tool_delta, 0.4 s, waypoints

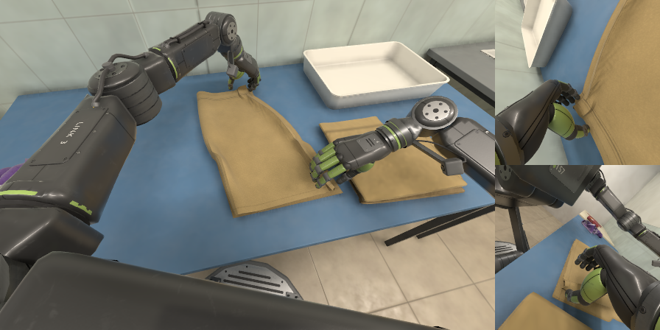R 198 413 240, -34 94 -8, -90 -35 -26, 57, tips 15 11 124, 21 83 125, 4 83 125, -12 83 122, -28 86 109. L -23 417 626, -29 91 28, -94 -22 -27, 57, tips 15 -11 124, 21 -83 125, 4 -83 125, -13 -84 122, -27 -85 110. Base. Head 10 55. Camera 1237, 0 82 57, 100 0 0

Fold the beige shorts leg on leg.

R500502498502500500480t500512500i500487500m500488500r500488500l500488500 L498500498501500500480t500488500i500513500m500512500r500512500l500511500 B500500500
